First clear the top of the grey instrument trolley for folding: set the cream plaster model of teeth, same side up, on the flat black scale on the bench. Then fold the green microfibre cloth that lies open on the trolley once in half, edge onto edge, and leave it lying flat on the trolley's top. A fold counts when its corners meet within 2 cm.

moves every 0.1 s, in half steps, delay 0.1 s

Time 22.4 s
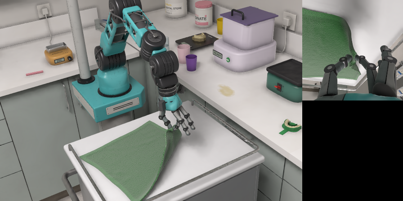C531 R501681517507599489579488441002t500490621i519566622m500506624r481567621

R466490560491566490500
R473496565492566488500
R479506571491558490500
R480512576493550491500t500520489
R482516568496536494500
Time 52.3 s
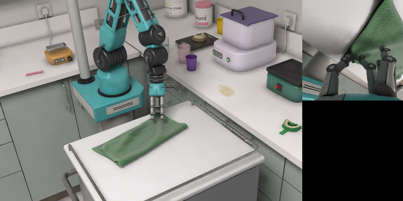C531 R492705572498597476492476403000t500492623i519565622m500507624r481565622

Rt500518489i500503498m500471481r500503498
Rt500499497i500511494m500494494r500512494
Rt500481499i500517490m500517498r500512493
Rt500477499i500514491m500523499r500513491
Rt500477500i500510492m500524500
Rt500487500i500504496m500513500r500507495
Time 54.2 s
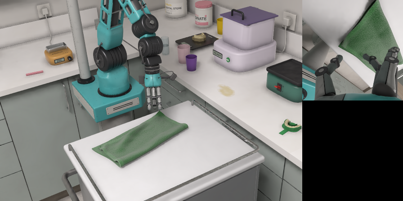C531 R487692568501597477513477404047t500469622i519582612m500530623r481586609

R457494451503434508500
R455496451503434508500
R455496449503434508500
R455498449503434508500
R457502451503434510500
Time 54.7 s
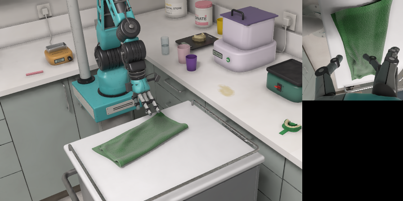C531 R475691555507598483567483428047t500469622i519582612m500530623r481586609

R457504451503434510500
R456504453503434508500
R454506452503436508500
R455510451503436510500
R457512451503434510500
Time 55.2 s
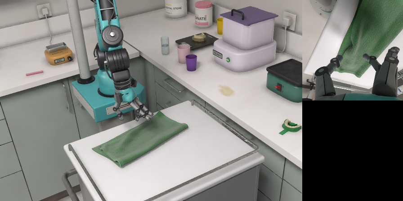C531 R463692542507599491597491479047t500469622i519582612m500530623r481586609

R456512453503434508500
R456514453503436508500
R456516453503436508500
R457516456503436508500
R459516456502438507500
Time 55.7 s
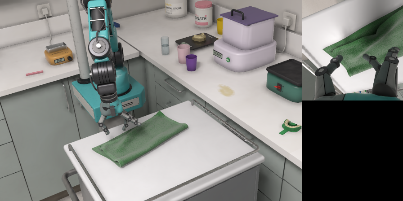C531 R451696529504600498592497538047t500469622i519582612m500530623r481586609

R467512464502448507500
R474508473502462507500
R487504484500478504500
R496502494
hold
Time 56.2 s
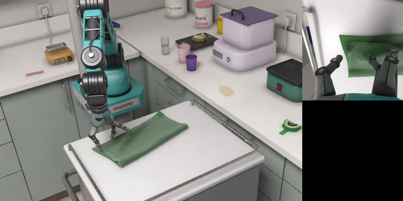C531 R444698522500600500573500568047t500469622i519582612m500530623r481586609

hold
R499506497505502493500t500501500
R500512496511506487500t500504500m500496500
R498518493515508482500t500505500m500495500
R498520493516508480500t500505500m500495500
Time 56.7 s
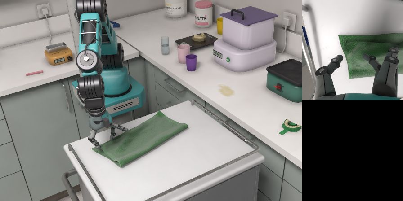C531 R445700521508599507575490565042t500471622i519582612m500528623r481586609

R498520495513506483500t500505500m500495500
R499518497508504490500t500501500m500499500
R503518499t500507499i500503497m500490498r500499500
R502518501t500502500i500504496m500499500r500500499
R502512501t500504499i500504497m500495499
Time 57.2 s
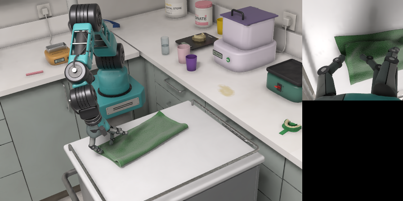C531 R445705520516598513576479562029t500477622i519582612m500520622r481584611

Rt500500501m500502501r500502498
Rt500499500m500501501r500502498
Rr500502498
Rt500501500i500501499m500499500r500504497
Rt500505500m500495500
hold
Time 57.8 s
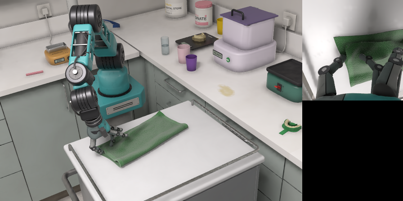C531 R445706520516598513576479562029t500478622i519586609m500521623r481583612

Rt500505500m500495500
Rt500505500m500495500
Rt500504500m500495500
Rt500504500m500495500
Rt500504500m500495500
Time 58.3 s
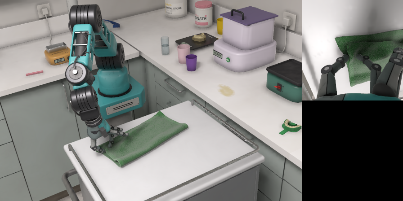C531 R445706520516598513576479562015t500484622i519586609m500513623r481585610

Rt500504500m500495500
Rt500505500m500495500
Rm500494500
Rt500505500m500494500
Rt500505500m500494499
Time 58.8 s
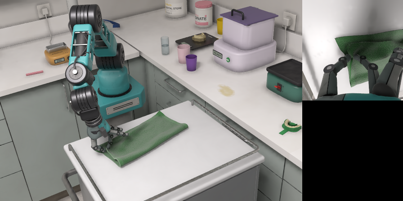C531 R445706520516598513576479562004t500489622i519586609m500507624r481585610

Rt500506500m500493499
Rt500507499m500492498
Rt500507497m500489495r500501499
Rt500516492i500496503m500476486r500499501
Rt500523486i500495504m500466476r500496503
Rt500525485i500495504m500464474r500494505
Ri500495504r500494504
Ri500495504r500495504
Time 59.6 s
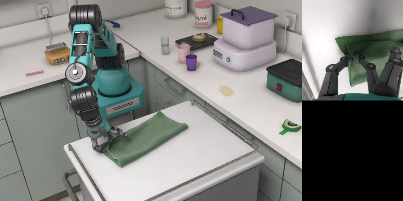C531 R445706520516598513576479562001t500491623i519581612m500507625r481580614

Ri500494504r500494504
Ri500494504r500494504
Ri500494504r500497502
Ri500494503r500497501
Ri500495503
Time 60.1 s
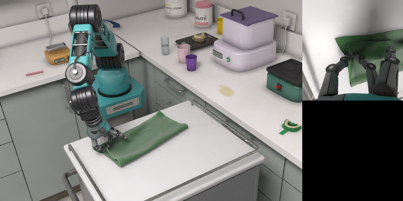C531 R445706520516598513576479562001t500491623i519573618m500507625r481573618

Ri500496502r500498501
Ri500496502r500495502
hold
Ri500497501r500496502
Rr500498501
hold
R500498500
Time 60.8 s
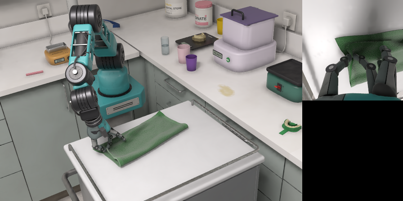C531 R445706520516598513576479562001t500491623i519565622m500507625r481566621

R497488501
R494478500
R490474498
R486474497
R482478497
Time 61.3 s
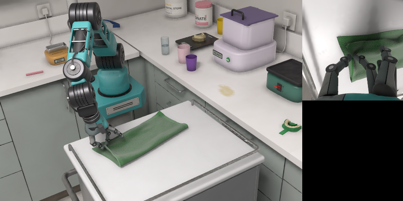C531 R443701520516598513576479562001t500491623i519565622m500507625r481566622

R480486497
R488492498
R496498499
hold
hold
hold
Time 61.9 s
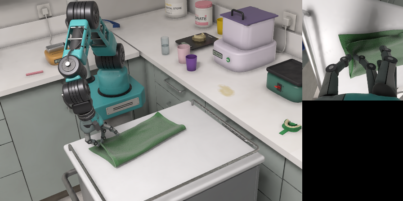C531 R440699520516598513576479562001t500491623i519565622m500507625r481566622

R507478505
R512458507
R510460508500496500500
R503480510500490500500
R492512510500484500500
R484538509500482500500
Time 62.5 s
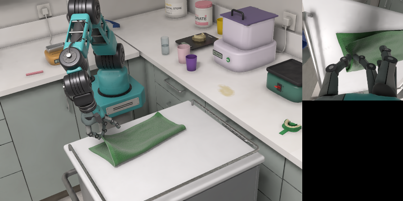C531 R442692522515598514573479566001t500491623i519565622m500507625r481566622

R481548505500486500500
R484544502500492500500
R487540501
R487534499
R492520499
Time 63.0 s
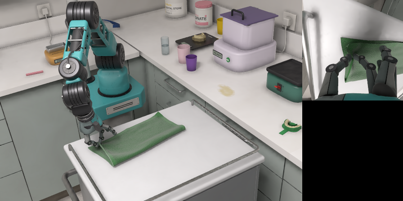C531 R437704523514598515566479572001t500491623i519565622m500507625r481566622

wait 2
Rt500524486m500465475
Rt500514492i500505498m500476485r500505498
Rt500494498i500512494m500502496r500512493
Rt500480499i500517489m500521498r500518488
Rt500477499i500514490m500525499r500515489
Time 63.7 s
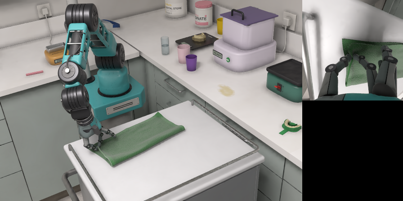C531 R437705523514598515567479572002t500490622i519570620m500507624r481571619

Rt500480500i500510492m500522500
Rt500490500i500506495m500510500
Rt500496500m500503500
Rt500499500r500501499
Rm500499500
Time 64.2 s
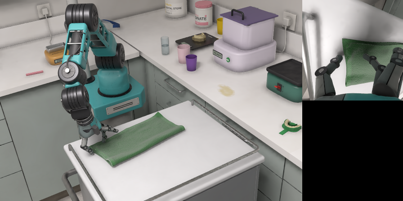C531 R437705523514598515567479572047t500469622i519586608m500530623r481586608

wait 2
R500496500
R499474504
R499450508500502500500
R509444514499516502500
R523452524501532503500
R537468533503548503500
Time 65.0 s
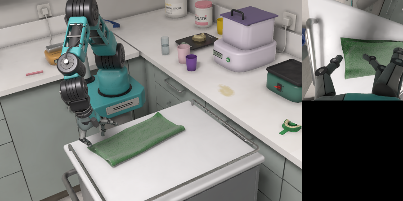C531 R438695525514598514572480566047t500469622i519586608m500530623r481586608

R545482539504562506500
R551490541504568506500
R553494542504568506500
R554496542504568506500
R554496542504568506500
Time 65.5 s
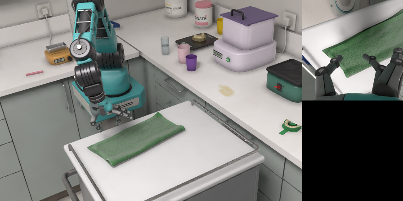C531 R451692535515598508598484515047t500469622i519586608m500530623r481586608

R552496543504568506500
R552500543504568506500
R554502542504568506500
R553504542504568506500
R552506543504568506500
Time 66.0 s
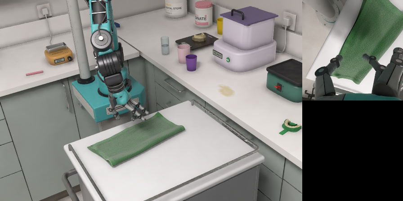C531 R465691547512599502588490453047t500469622i519586608m500530623r481586608

R552510543504570506500
R552510543504570506500
R552512543504568506500
R552514543504568506500
R552514543502568505500
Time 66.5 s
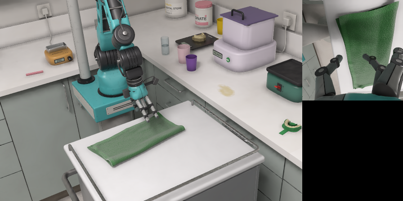C531 R479694559506600499543497410047t500469622i519586608m500530623r481586608

R550516543504568506500
R547514539504564506500
R537512531502550505500
R526508523501536503500
R513504511502520501500
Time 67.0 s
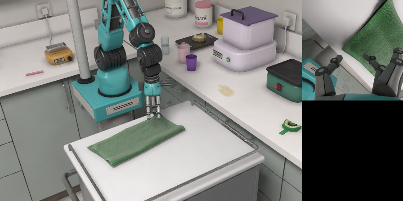C531 R490698568501600499493500400047t500469622i519586608m500530623r481586608

hold
hold
hold
R501504498t500504500m500497500
R500508496t500507500m500493500
R500510494t500510500m500490500
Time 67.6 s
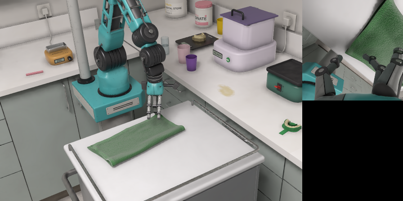C531 R491698569500600500484500401046t500469622i519586608m500529623r481586608

R500510496t500512500m500489500
R499510497
R499510497t500506499i500499501m500491498r500500501
R499512502t500501500i500501500m500499500
R500514504t500503500m500498501
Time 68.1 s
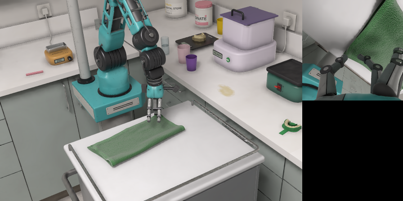C531 R491701568500600500485500401020t500481622i519586608m500516623r481586608

R502514507t500505499i500499501m500495499
R502512507t500513495i500497503m500481492r500497503
R501512509t500502500i500500499m500499500r500500499
R500514506t500504499i500501499m500495499r500499500
R500514504t500496502i500503498m500508504r500502498
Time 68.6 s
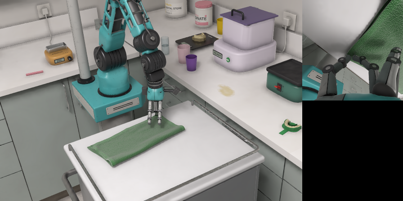C531 R492705570500600500485500401001t500489620i519584610m500505619r481585610

R499512504
R499508502i500502498m500506502r500503497
Rr500503497
Rt500498501m500505501r500503497
Rt500497501m500506502
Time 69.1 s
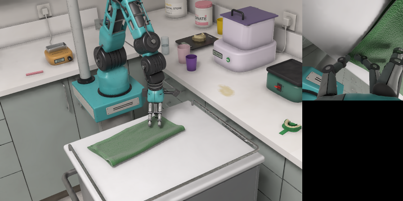C531 R491707571500600500485500401011t500486621i519586609m500511622r481584611

Rm500506502
Rm500506502
Rt500497501m500506502
Rm500507503
hold
Rt500498501
Rt500499501m500506502
R500498500
R500486500
R501472498t500501500
R501464498t500502499m500502500
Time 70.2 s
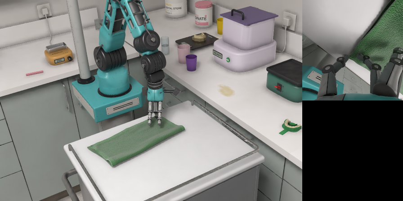C531 R491704571500600500485500401019t500484623i519586609m500518625r481584611

R500466500m500497499
R499478502m500496498
R500492500m500496499
hold
hold
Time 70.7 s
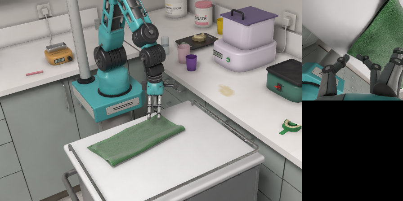C531 R491699571500600500485500401014t500485622i519586609m500514623r481584611

R484496485496486499500
R465490469494472498500
R446486451491456495500
R433482440488444491500
R424482435486438491500
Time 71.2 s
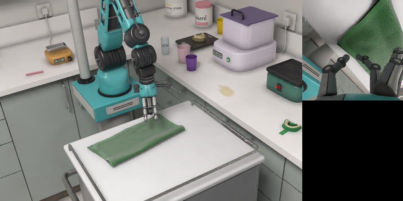C531 R483697563504600496509496401014t500485622i519586609m500513623r481584611

R421486433486436491500
R420492435488436491500
R419498439488436493500
R420502441486438492500
R421506444486440491500
